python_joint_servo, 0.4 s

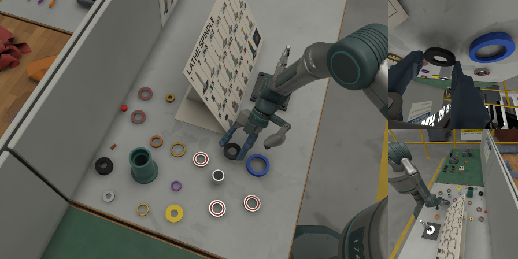R joints 56 73 86 50 53 -147, 443 -339 49, 36 56 -75, -77 63 10, 60. Torso joints 344. Base. Camera 589 121 1116, 1 -46 -89, -100 -2 1
arm.servo_j([0.976, 1.273, 1.496, 0.873, 0.922, -2.557])
arm.gripper.move(0.060)
torso.move(0.344)
base.move(0.000, 0.000, 0.000)

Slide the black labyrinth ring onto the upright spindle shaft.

arm.servo_j([1.083, 1.132, 1.543, 0.807, 1.031, -2.484])
arm.gripper.move(0.052)
